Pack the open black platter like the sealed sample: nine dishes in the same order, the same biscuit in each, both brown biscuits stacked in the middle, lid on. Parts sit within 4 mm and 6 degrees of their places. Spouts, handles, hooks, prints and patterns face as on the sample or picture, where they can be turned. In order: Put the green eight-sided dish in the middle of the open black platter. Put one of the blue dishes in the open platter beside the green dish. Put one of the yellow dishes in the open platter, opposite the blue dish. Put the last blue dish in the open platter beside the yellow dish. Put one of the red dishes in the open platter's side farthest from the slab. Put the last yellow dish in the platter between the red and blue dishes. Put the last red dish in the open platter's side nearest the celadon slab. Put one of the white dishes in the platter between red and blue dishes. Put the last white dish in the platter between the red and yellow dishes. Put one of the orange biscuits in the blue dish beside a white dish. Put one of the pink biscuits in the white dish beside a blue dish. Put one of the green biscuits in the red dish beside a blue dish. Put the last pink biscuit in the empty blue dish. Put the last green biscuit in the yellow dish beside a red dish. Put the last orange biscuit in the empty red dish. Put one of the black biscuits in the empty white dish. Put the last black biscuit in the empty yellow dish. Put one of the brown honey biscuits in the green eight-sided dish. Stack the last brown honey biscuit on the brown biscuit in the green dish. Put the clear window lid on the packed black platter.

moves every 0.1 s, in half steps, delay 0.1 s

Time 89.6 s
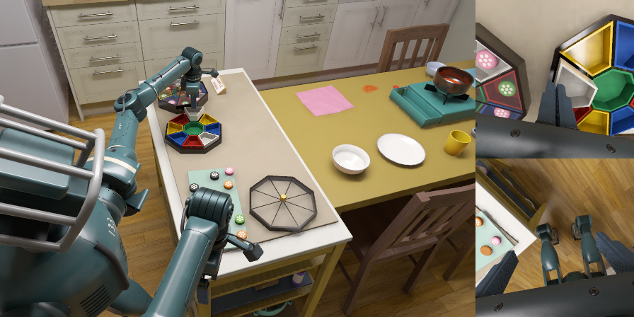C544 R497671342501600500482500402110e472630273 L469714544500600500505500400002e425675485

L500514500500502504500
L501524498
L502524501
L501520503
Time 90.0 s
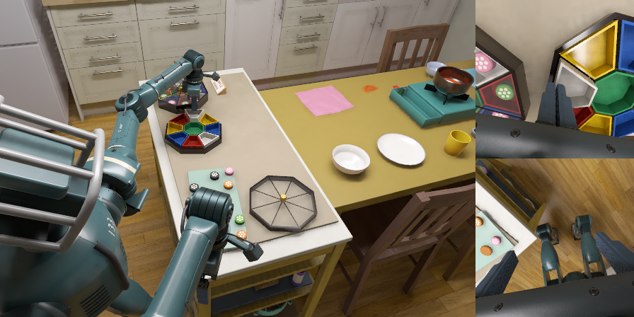C544 R497671342501600500482500402110e472630273 L469718544498600500504500400002e425675485

L499514502
L500510500
L498508499
L498508499
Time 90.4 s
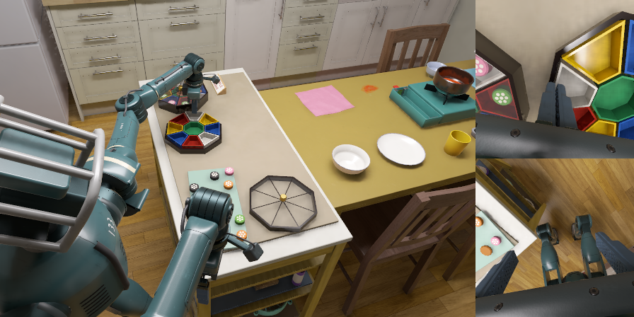C544 R497671342501600500482500402110e472630273 L469720544498600500504500400002e425676485

hold
hold
hold
L500500500499500502518
hold
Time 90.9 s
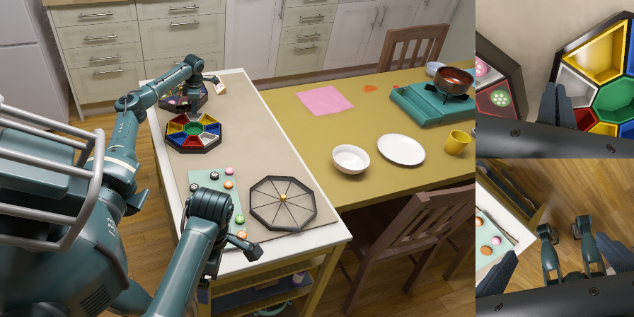C544 R497671342501600500482500402110e472630273 L469721544498600500505500400003e425676485

hold
hold
L500496500
L501488498
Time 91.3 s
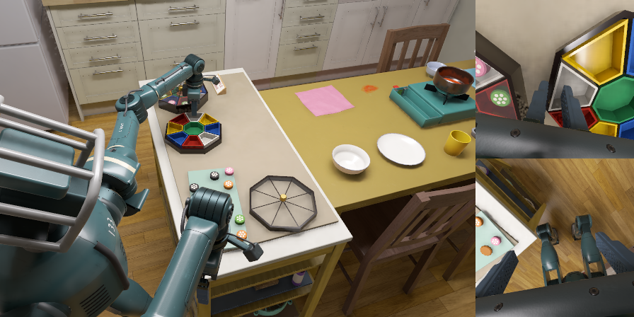C544 R497671342501600500482500402110e472630273 L469721544498600500505500400020e425676485

L503478495500498500500
L505472489500496500500
L514474467503486499522
L525482437503470499500
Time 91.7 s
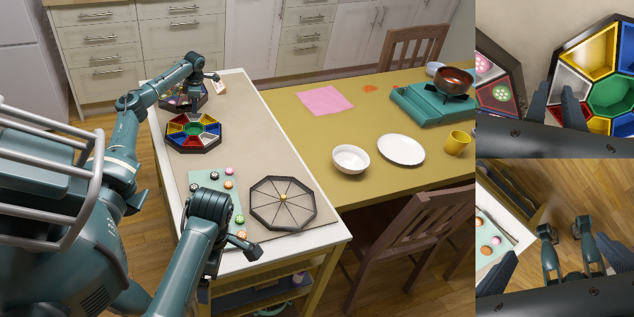C544 R497671342501600500482500402110e472630273 L469717542498600500506500400020e425675485

L537490409501458498500e458502495
L546498387498448499500e461490494
L550500375498444499500e470486496
Re500500500 L550500373499444497500e484480496
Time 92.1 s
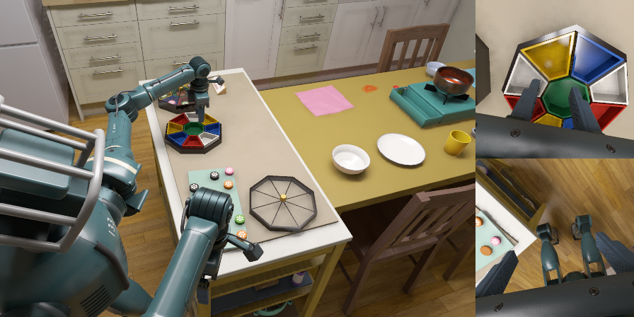C544 R497671342501600500482500402110e472630273 L477714524498600501534501406042e416675484

L551502371499442497500
L551504371498442499500
L553506372498442499500
L550508373498444499500
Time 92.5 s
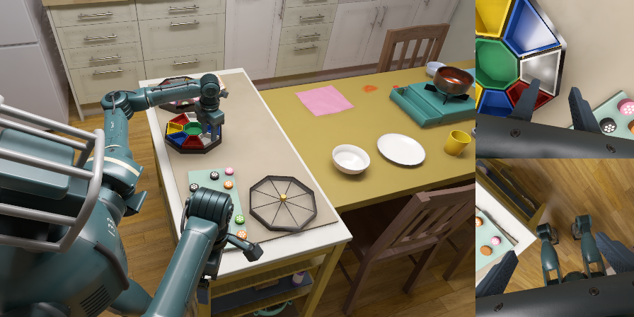C544 R497671342501600500482500402110e472630273 L489714494499600501574502432042e417672484

L552510370499444497500
L551512376499444497500
L547514385498448499500
L540512399498454499500
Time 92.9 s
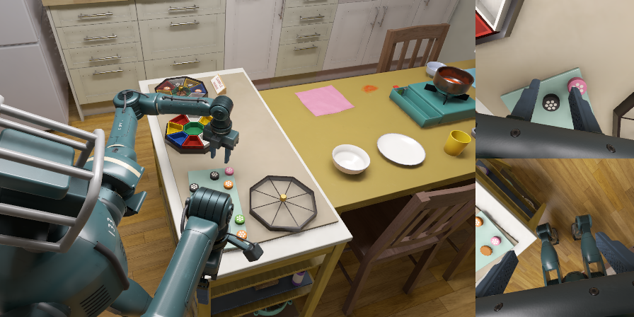C544 R497671342501600500482500402110e472630273 L498716470499600501593501463042e426671485

L529510425498466499500
L520506452498478499500
L510502476498488499500
hold
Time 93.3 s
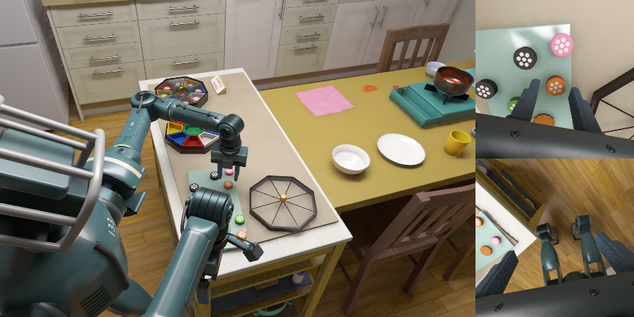C544 R497671342501600500482500402110e472630273 L505718453499600500599501489042e438672485

L501500498
hold
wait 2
L499508502
L499514502501500498500
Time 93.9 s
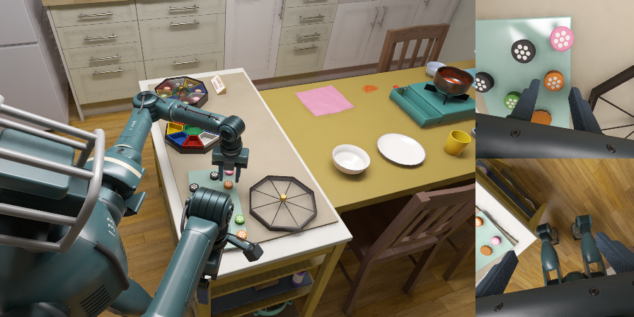C544 R497671342501600500482500402110e472630273 L505719452500600500600500491042e438672485

L498518499
L498520499
L497518501500502500500
L499512502
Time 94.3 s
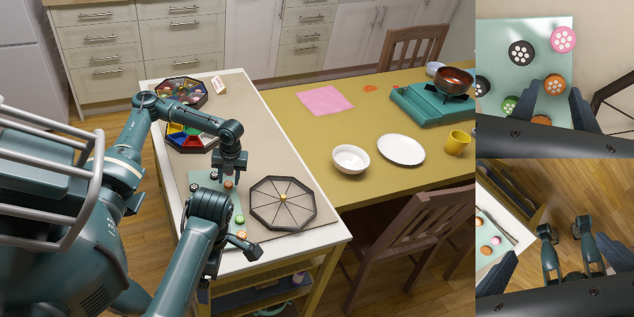C544 R497671342501600500482500402110e472630273 L505723452500600500600500490042e437672485

L500506500
hold
hold
L500500500500500500488
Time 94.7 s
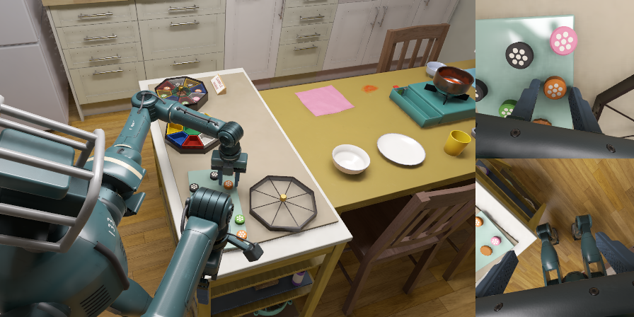C544 R497671342501600500482500402110e472630273 L505724452501600500599499490042e437672485

hold
hold
hold
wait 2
L500488500
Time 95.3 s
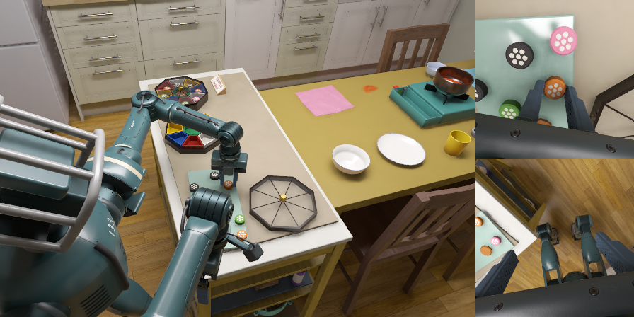C544 R497671342501600500482500402110e472630273 L505724452501600500599499490030e437672485

L500474500
L500460500
L500454500e508508502
L499458506
